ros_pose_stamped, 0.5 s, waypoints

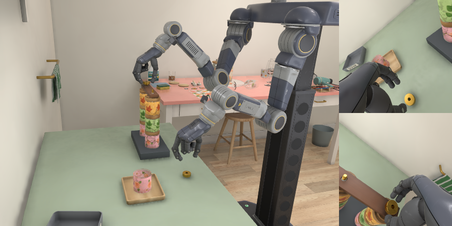R 579 -66 1079, 0 1 -100, 100 1 0, 34, tips 16 22 125, 24 71 125, 7 71 125, -9 41 60, -22 40 55. L 505 267 885, -2 -4 -100, -100 2 2, 40, tips 15 -19 124, 24 -74 126, 6 -74 125, -10 -41 66, -21 -39 59. Base. Camera 838 1118 1344, -28 -91 -32, -96 28 3
right_pose: {position: {x: 0.5787, y: -0.0656, z: 1.0787}, orientation: {x: -0.703, y: -0.711, z: -0.002, w: 0.002}}
right_gripper: {position: 0.0338}
right_thumb: {thumb_x: 0.0157, thumb_y: 0.0220, thumb_z: 0.1248}
right_index: {index_x: 0.0240, index_y: 0.0711, index_z: 0.1254}
right_middle: {middle_x: 0.0066, middle_y: 0.0706, middle_z: 0.1251}
right_ring: {ring_x: -0.0094, ring_y: 0.0406, ring_z: 0.0603}
right_little: {little_x: -0.0218, little_y: 0.0399, little_z: 0.0548}
left_pose: {position: {x: 0.5054, y: 0.2665, z: 0.8848}, orientation: {x: 0.700, y: -0.714, z: 0.004, w: 0.021}}
left_gripper: {position: 0.0403}
left_thumb: {thumb_x: 0.0152, thumb_y: -0.0188, thumb_z: 0.1244}
left_index: {index_x: 0.0238, index_y: -0.0741, index_z: 0.1256}
left_middle: {middle_x: 0.0063, middle_y: -0.0741, middle_z: 0.1254}
left_ring: {ring_x: -0.0096, ring_y: -0.0407, ring_z: 0.0656}
left_little: {little_x: -0.0211, little_y: -0.0394, little_z: 0.0590}
base: {forward: 0.0000, left: 0.0000, turn_left: 0.000}

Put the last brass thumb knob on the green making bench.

right_pose: {position: {x: 0.5798, y: -0.0649, z: 1.0759}, orientation: {x: -0.968, y: -0.251, z: 0.002, w: -0.002}}
right_gripper: {position: 0.0243}
right_thumb: {thumb_x: 0.0147, thumb_y: 0.0289, thumb_z: 0.1248}
right_index: {index_x: 0.0240, index_y: 0.0663, index_z: 0.1254}
right_middle: {middle_x: 0.0066, middle_y: 0.0662, middle_z: 0.1250}
right_ring: {ring_x: -0.0100, ring_y: 0.0404, ring_z: 0.0659}
right_little: {little_x: -0.0211, little_y: 0.0393, little_z: 0.0598}
left_pose: {position: {x: 0.5057, y: 0.2666, z: 0.8847}, orientation: {x: 0.700, y: -0.714, z: 0.004, w: 0.021}}
left_thumb: {thumb_x: 0.0145, thumb_y: -0.0185, thumb_z: 0.1244}
left_index: {index_x: 0.0237, index_y: -0.0742, index_z: 0.1256}
left_middle: {middle_x: 0.0062, middle_y: -0.0742, middle_z: 0.1253}
left_ring: {ring_x: -0.0096, ring_y: -0.0409, ring_z: 0.0651}
left_little: {little_x: -0.0218, little_y: -0.0395, little_z: 0.0585}
